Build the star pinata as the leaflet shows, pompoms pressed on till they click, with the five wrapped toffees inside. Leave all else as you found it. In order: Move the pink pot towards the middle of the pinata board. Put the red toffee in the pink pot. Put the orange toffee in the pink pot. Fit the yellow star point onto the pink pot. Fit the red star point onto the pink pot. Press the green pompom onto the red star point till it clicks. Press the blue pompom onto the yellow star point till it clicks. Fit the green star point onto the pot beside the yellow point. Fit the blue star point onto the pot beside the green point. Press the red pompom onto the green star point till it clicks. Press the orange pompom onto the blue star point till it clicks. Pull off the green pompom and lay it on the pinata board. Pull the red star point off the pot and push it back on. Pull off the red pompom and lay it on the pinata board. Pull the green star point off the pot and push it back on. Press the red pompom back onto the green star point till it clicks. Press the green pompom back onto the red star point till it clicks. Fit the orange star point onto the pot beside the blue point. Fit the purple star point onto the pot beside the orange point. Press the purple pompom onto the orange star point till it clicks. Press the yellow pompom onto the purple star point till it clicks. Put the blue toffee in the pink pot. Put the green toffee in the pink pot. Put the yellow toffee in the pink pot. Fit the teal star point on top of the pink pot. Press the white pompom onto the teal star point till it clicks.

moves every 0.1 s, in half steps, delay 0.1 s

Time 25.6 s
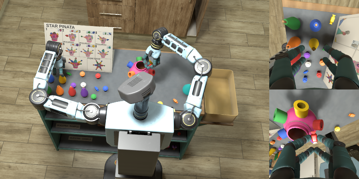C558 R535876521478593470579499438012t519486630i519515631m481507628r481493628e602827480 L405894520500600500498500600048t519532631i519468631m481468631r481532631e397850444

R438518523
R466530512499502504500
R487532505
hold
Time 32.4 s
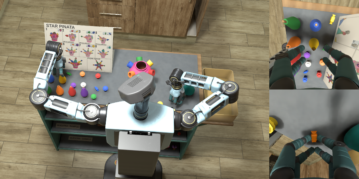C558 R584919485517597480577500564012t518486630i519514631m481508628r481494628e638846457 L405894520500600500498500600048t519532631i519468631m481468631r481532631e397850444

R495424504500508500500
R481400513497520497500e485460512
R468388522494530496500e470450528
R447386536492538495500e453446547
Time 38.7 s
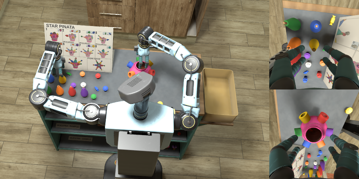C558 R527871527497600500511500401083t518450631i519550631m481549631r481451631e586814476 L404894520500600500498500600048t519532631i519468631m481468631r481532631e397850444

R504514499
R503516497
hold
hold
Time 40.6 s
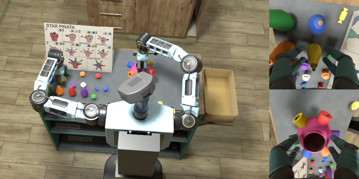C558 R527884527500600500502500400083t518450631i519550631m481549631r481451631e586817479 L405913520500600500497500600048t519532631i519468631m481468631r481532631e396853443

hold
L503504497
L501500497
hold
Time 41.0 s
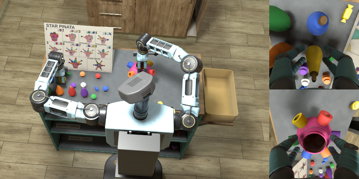C558 R527885527500600501502501400083t518450631i519550631m481549631r481451631e586818479 L405916519500600500497500600048t519532631i519468631m481468631r481532631e396853443

hold
hold
Rt500512500i500489500m500488500r500513500 Lt500488500i500512500m500512500r500488500
R501502497i500488500 L502500499
Rt500512500i500489500m500488500r500512500 Lt500488500i500512500m500512500r500488500
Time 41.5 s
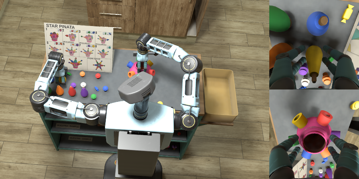C558 R527885527500600500502501400074t518456631i519545631m481545631r481455631e586818479 L405916519500600500497500600038t519527631i519472631m481472631r481528631e396853443

Ri500489500m500490500 Lt500498499i500503499m500503499r500497499
Rt500505500i500495500m500495500r500505500 Lt500495498i500508497m500509497r500492497
Rt500505500i500495500m500501500r500505500 Lt500490496i500516494m500516494r500484494
Rt500503500m500495500 Lt500488496i500519493m500520493r500481493
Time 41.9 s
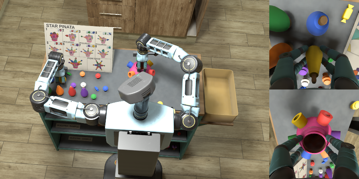C558 R527885527500600501502501400057t518464631i519537631m481537631r481463631e586818479 L405917520500600500497500600027t519522631i519478631m481477631r481522631e397853444

R504498499t500508499i500487498m500486498r500512498
R503492497t500512498i500479496m500477496r500519497 L503498497
R503488497500498500500t500513497i500478495m500477495r500520496 L503496497
R503486497500486500500t500513498r500520496 L503486497m500517494
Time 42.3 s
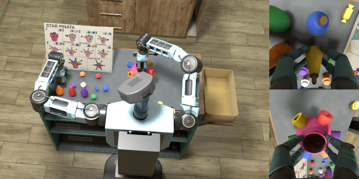C558 R527885527500600500503500400054t519465631i519535631m481535631r481465631e586818479 L405917520500600500497500600025t519520630i519479630m481479631r481522630e397853444

R501488497500470500500m500479496 L503474497
R501492497500446500500i500480496 L505454496
R501494497500424500500 L512440498501500497500
R503496497500408500500e503512508 L536430504500502489500
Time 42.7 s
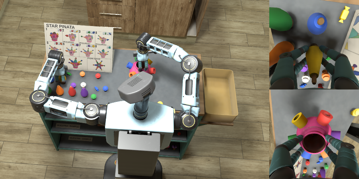C558 R527884528500600500522500402053t519465631i519535631m481535631r481465631e586818479 L405912520500600500497500600025t519520630i519479630m481479631r481522630e396853443

R503496497502398499500 L559432510501504478500
R503496497502394499500 L584436514501506468500
R503496497500392500500 L597444516500506460500e511486530
R503496497500392500500 L607450519500508453500e512486532
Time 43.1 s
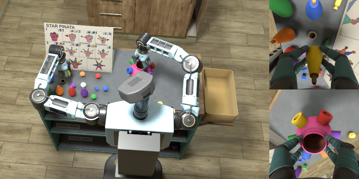C558 R527884528500600500572500430053t519465631i519535631m481535631r481465631e587820480 L415902522512599501499499600025t519520630i519479630m481479631r481522630e397851445

R501494497500394500500 L611454519499508451500e513486536
R501496497500394500500 L612458521499508449500
R501494496500394500500 L613460518499508449500
R501494496500392500500 L614462520499508449500
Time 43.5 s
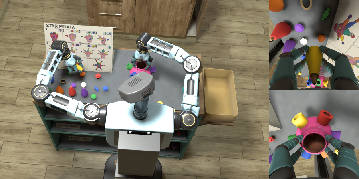C558 R527884528500600500599500484053t519465631i519535631m481535631r481465631e589823482 L433894525538592499504500600025t519520630i519479630m481479631r481522630e398849449

R503494497500392500500 L614464520497508450500
R503496497500396500500e502512506 L616464520497508450500
R503496497501402502500 L616466520497508450500
R503496497501420502500 L618468519497508450500
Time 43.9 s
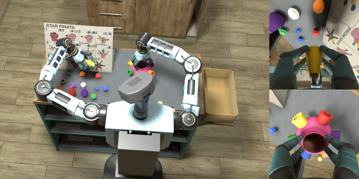C558 R527884528500600500590500544053t519465631i519535631m481535631r481465631e589826483 L452888529562578494508500600025t519520630i519479630m481479631r481522630e401849456

R502496495500440500500 L618472519495506451500
R501502497500464500500 L619476518495506451500
R501506497 L621480516496506455500
R501510497 L612490510498504465500
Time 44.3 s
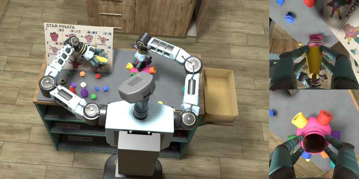C558 R527884528500600500571500571053t519465631i519535631m481535631r481465631e590828483 L472883532580559489513500599025t519520630i519479630m481479631r481522630e405850463

R503510497 L599500504497502475500e527512539
R502512495 L576508498
R502516495 L552512496
L528510496
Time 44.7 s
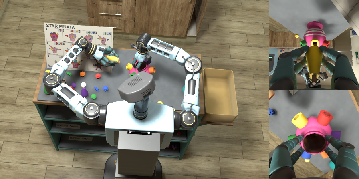C558 R527885528500600500570500572053t519466631i519535631m481535631r481466631e590828484 L487883533587547487515500599025t519520630i519479630m481479631r481522630e409852469

R504514494
hold
hold
hold
hold
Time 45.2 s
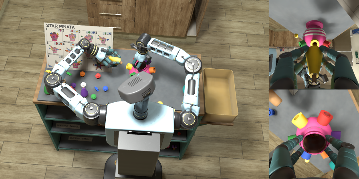C558 R527885528499600501570500572053t519466631i519535631m481535631r481466631e590828484 L490884533587547487514500599025t519520630i519479630m481479631r481522630e410853470

hold
L510502498
L516508498500502500500
L527516499499502498500
L535520498
L535520498
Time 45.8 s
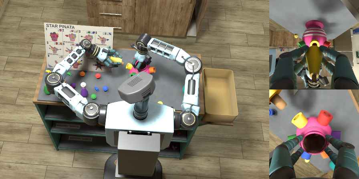C558 R527885528499600501570500572053t519466631i519535631m481535631r481466631e590828484 L492886533588546486515500599025t519520630i519479630m481479631r481522630e411854471

L535516496
L526512495
L519508495
L516506496
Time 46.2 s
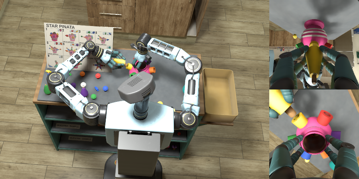C558 R527885528499600501570500572053t519466631i519535631m481535631r481466631e590828484 L497888533588546486515500599025t519520630i519479630m481479631r481522630e413855473

L514506497
L514506497
L514506497
L513506495
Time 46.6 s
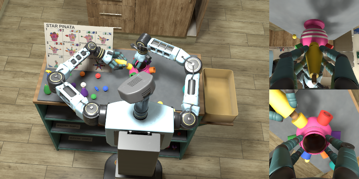C558 R527885528500600501570500572053t519466631i519535631m481535631r481466631e590828484 L499890532588546486515500599025t519520630i519479630m481479631r481522630e413855474

L515506495
Li501517494m501518493
hold
L509502497
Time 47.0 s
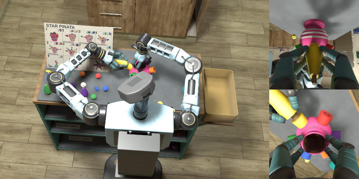C558 R527885528500600501570500572053t519466631i519535631m481535631r481466631e590828484 L500890532588546487515500599025t519520630i519479630m481479630r481522630e413856474

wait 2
L514504497
L518506496
L521508494
L521508494
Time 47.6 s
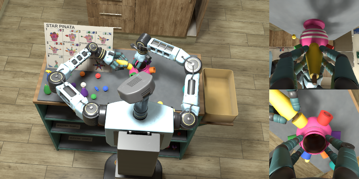C558 R527885528500600501570500572053t519466631i519535631m481535631r481466631e590828484 L501891532588546487515500599025t519520630i519479630m481479630r481522630e414856474

L523508494
Ri501479496m501479495r501519496 L523508494
Ri501479496m501479495r501519496
Ri501479496m501479495r501519496
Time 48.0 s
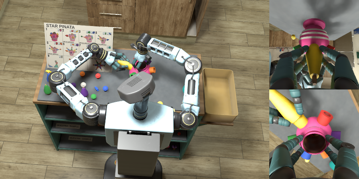C558 R527885528500600501570500572053t519466631i519535631m481535631r481466631e590828484 L503892532588546487515500599024t519520630i519479630m481479630r481522630e414856475

Ri501479496m501479496r501519496 L509502497
Ri501479496m501479496r501519496 L506500498
Ri501479496m501479496r501519496 Li501516495m501517494r501481493
Ri501479496m501479496r501519496 L503500497
Ri501479496m501478496r501519496
Ri501479496m501479496r501519496
Ri501479496m501479496r501519496
Ri501479496m501479496r501519496
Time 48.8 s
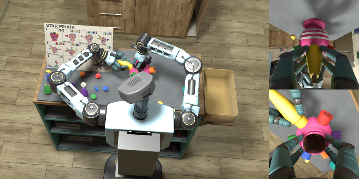C558 R527885528499600501570500572053t519466631i519535631m481535631r481466631e590828484 L503892532588546487515500599026t519521630i519478630m481478630r481522630e414856475

Ri501479496m501479496r501519496
Ri501479496m501479496r501519496
Ri501479496m501479496r501519496 L506500498t500495498i501508497m501509497r501490497
Rt499512498i502479496m501479496r502519496 Lt500499500i500500499m500501500r500499500
Ri502479496m502479496r502519496 L508500497t500502500i500498500m500498500r500502500
Ri502479496m502479496r502519496 Lt500504500i500496500m500496500r500504500
Ri502479496m502479496r502519496 L501498497t500510500i500491500m500491500r500509500
Ri502479496m502479496r502519496 L489492500t500511500i500489500m500489500r500511500
Ri502479496m502479496r502519497 L469482503t499509501i500492501m500493501r500507501
Ri502479496m502479496r502519497 L445470507t500503501i500497501
